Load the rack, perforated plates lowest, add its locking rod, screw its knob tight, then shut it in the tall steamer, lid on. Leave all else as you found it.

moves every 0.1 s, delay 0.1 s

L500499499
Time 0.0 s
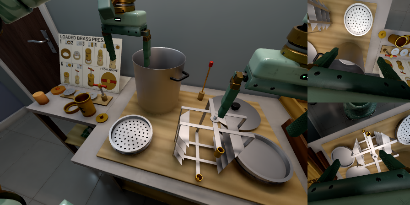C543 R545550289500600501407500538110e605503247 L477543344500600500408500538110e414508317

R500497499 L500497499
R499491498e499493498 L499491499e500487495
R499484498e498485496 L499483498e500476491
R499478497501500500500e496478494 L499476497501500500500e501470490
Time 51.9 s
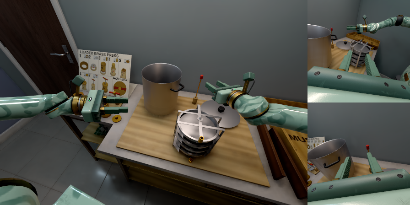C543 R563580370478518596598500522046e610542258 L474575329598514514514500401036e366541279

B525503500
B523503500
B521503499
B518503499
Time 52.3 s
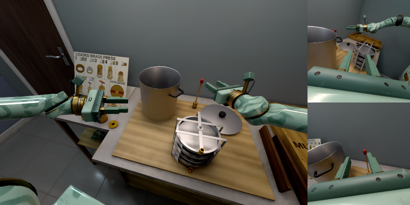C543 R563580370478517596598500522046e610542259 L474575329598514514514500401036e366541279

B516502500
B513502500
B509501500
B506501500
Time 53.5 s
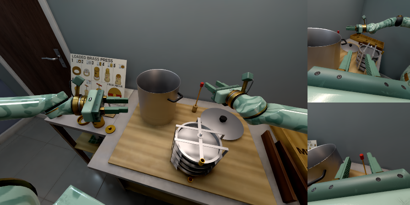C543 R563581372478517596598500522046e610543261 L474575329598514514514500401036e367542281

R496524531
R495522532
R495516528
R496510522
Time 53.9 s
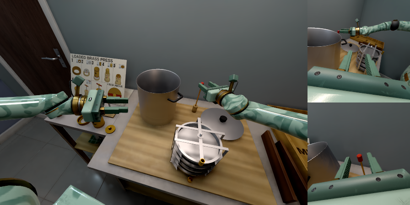C543 R561590385478517596597500522046e600554268 L474575329598514514514500401036e367541280

R496506516500500500500
R498503509
R500501503500500500460
R500500501500500500460
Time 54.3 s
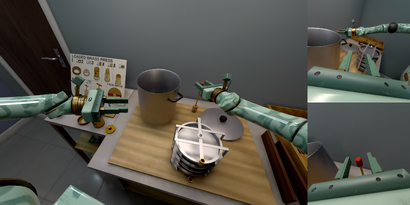C543 R560593391478517596597500522046e593560272 L474575329598514514514500401036e367541280

R499499501500500500463
hold
hold
R500499500501500500500
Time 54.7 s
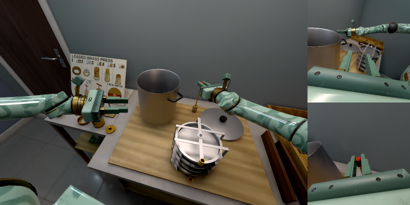C543 R560593391478518596597500523014e592560272 L474575329598514514514500401036e367541281

hold
hold
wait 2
Re500502499 Le501496502
hold
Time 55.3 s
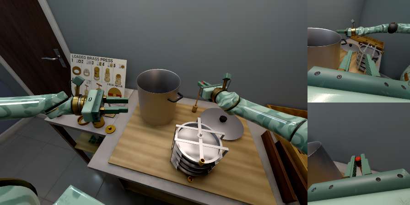C543 R560593392478518596597500523014e592560273 L474575329598514514514500401036e367542281

Re500502499 Le501494503
hold
Re500502499 Le501493503
hold
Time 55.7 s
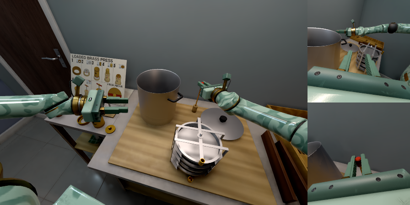C543 R560593392478518596597500523014e592560273 L474575329598514514514500401036e367539282

Le502491503
hold
Le503493504
Le503489505
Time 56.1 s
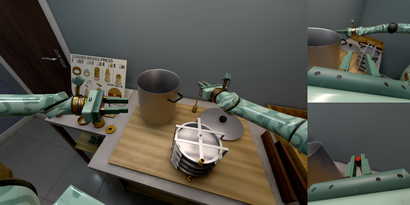C543 R560593392478518596597500523014e592561273 L474576329598514514514500401036e368537283

hold
Le503489505
Le505487507
Le505485507
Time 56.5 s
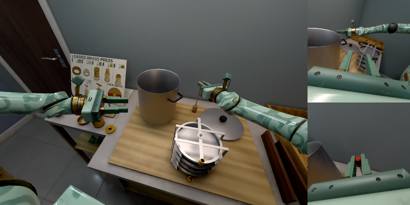C543 R560593392478518596597500523014e592560273 L474575329598514514514500401036e369532285

Le506486507
L499500499e507485507
Le509482509
Le511480511
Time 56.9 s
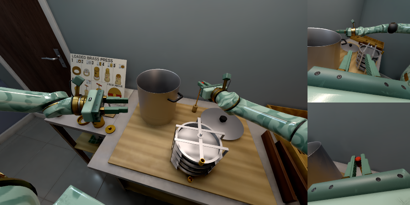C543 R560593392478518596597500523014e592560273 L474575329598514514514500401036e372525288

Le513480512
R499494499 L504502498500501500500e512486513
R499484500 L511506494500503502500
R500473500 L521512488500507504500
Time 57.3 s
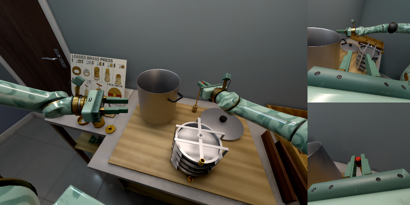C543 R560592391478518596597500523014e592559273 L475576329598514513513500401036e377518293

R500463499 L531518481500511506500
R498458495500497500500 L537523478500513508500
R495457487500492500500 L539524478501513509500e537500540
R492455478500487500500 L540524477501513508500e544500541
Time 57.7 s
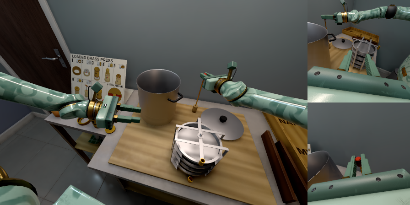C543 R559578391476517596597500524014e596546273 L487583322597522499499501400036e383523304

R490456472500483500500 L539523477500512507500e543505536
R488455469500481500500 L535520481500509506500e539509529
R487456468500480500500 L529515487500506504500
R487457466501480500500 L525511491500503502500
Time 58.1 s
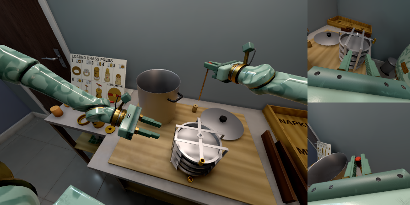C543 R555559380456518588589500545014e606537264 L504593313593532483482500402036e401524319

R488460464501481500500 L523509492500501501500
R487464460500481500500 L521509494e521511511
R485469454500480501500 L518507496e525501510
R485477450500481501500 L512504497501500500500e520496507
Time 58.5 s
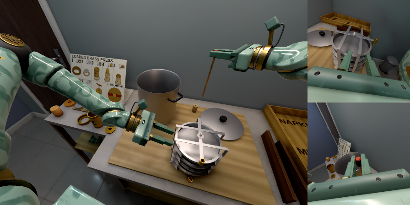C543 R550542364433518572573500568014e613535256 L515598309592534480478499402036e411530325

R484484446500483500500 L506502498e513495504
R484493445500484500500 L502501499500500500464e504499501
R484498445500485500500 Le500500500
R484503444500487500500 L500500500
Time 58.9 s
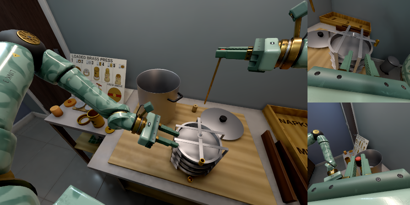C543 R543535342417518553554500584014e619535247 L518599308592534479478500402018e417529327

R485505444500487500500
R485504445500487500500
R485505444500487500500
R485505445500488500500
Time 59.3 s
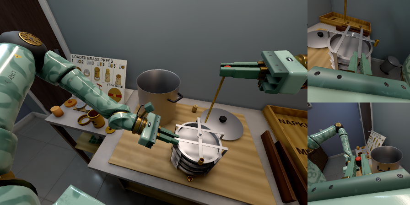C543 R536537318409518537538500593014e625538236 L518600309592534479478500402009e418529327

R486505445500488500500
R488504453500489500500
R491503466499491500500
R494502479499494500500
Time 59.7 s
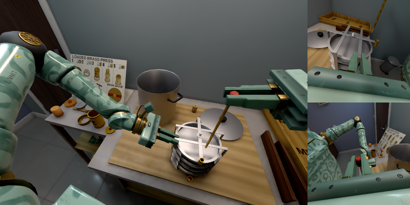C543 R530539296404518522522499597014e628541227 L518600309592534479478500402009e418529328

hold
R500500498
hold
hold
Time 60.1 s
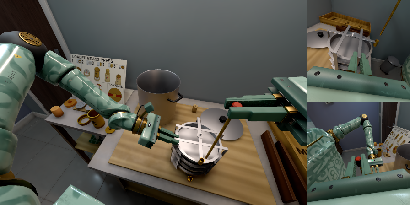C543 R529540290403518517517500599014e628542226 L519600309592534479478500402009e418529327

R500504501501500501500
R500509501501500503500
R500512500
R500513500
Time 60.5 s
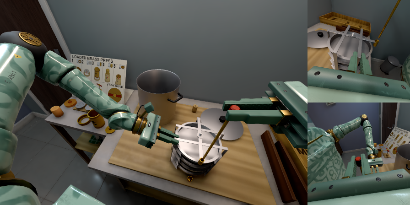C543 R529542291403515517517500599014e628544225 L519600309592534479478500402009e418529327

R500512500
R500511500
R500507499
hold
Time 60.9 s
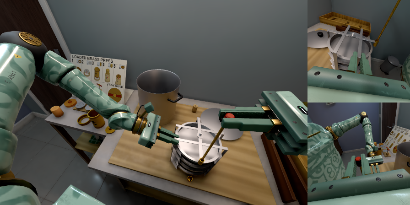C543 R529548291403515517517500599014e628547225 L519600309592534479478500402009e418529327

hold
hold
R500508500
R500518500
R500531500e500511499
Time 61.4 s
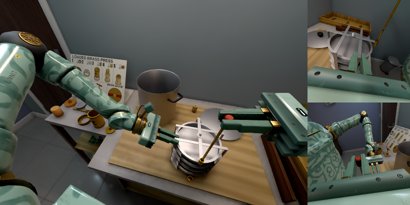C543 R529549291403515517517500599014e628547225 L519600309592534479478500402009e418529327

R500541500
R500544500
R500543499
R499535499
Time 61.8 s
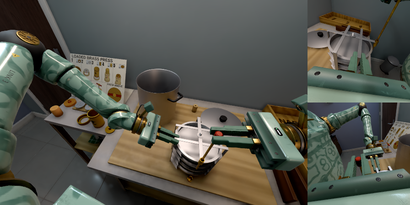C543 R529565291403515517517500599014e628554224 L518599308592534479478500402009e417529327

R500524499
R500512499
hold
hold
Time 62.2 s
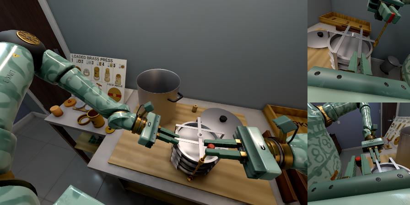C543 R529576291403515517517500598014e627559223 L518599308592534479478500402009e417529327

hold
hold
R500508500
R500517500
R500521500
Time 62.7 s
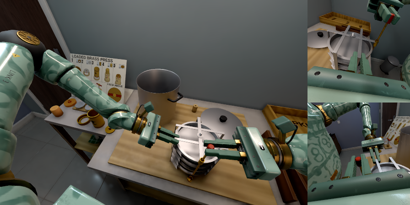C543 R529577291403515517517500599014e626560224 L518599308592534479478500402009e417529327

R500521499
R500519499
R500517499
R500514499e498504501
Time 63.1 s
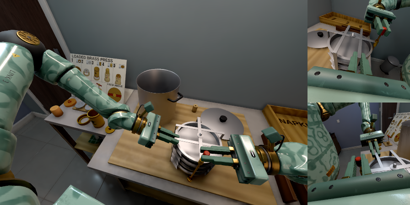C543 R529587291403515517517499598014e625565223 L518599308592534479478500402009e417529327

R500512499e498503501
R500508499e499502501
Re500501500
hold
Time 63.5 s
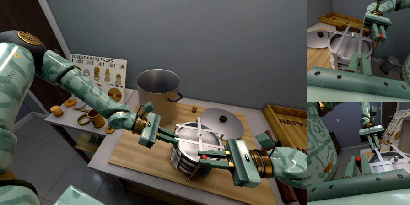C543 R529592291403515517517500598014e624567224 L519599308592534479478500402009e418529327

hold
R500500499500500500520
hold
hold
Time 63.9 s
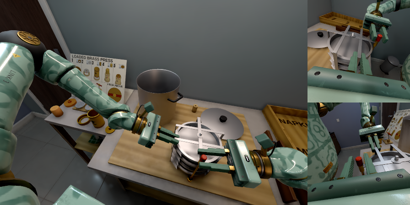C543 R529592291403515517517500598034e624567224 L518599308592534479478500402009e418529327

hold
R505495500
R513489498
R517487501499502497520
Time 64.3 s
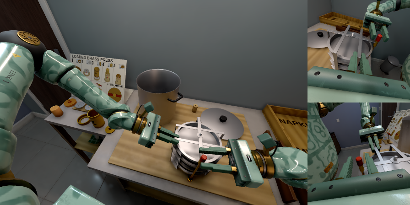C543 R531591290403515517517500598034e625566223 L518599308592534479478500402009e418529327

R517489508496506493500
R515492514494509489500
R512495517494511487500
R510498517494511486500
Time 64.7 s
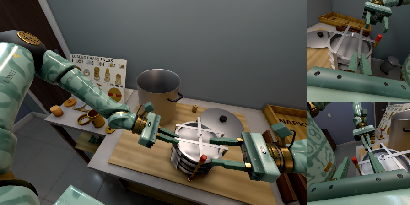C543 R538587295407528525527503596054e627558220 L519599308592534479478500402009e418529327

R510499518493511485500e502467512
R510498518493512486500
R510497517493512486500
R510498517493512486500
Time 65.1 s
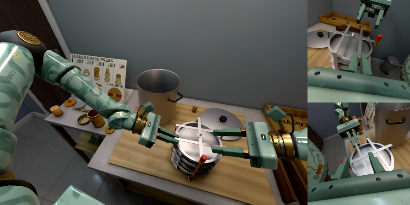C543 R542586302421550536544505589054e628545224 L519599308592534479478500402009e418529327

R511498517493511486500
R511497517493512486500
R512497517492513486500
R513498516492513488500e486464517
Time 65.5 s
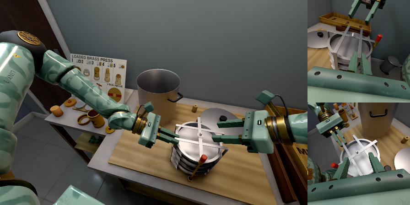C543 R547585309440568542560503580054e626530232 L519599308592534479478500402009e418529327

R514499516491514490500e485470517
R515500515490515492500
R515502513490516494500
R515503512490516496500
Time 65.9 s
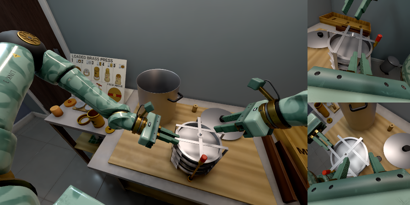C543 R553585316460581542576504565054e620517239 L519599308592534479478500402009e418529327

R515502513491517497500
R515502513491516496500
R515502512490516496500
R515502512490516496500
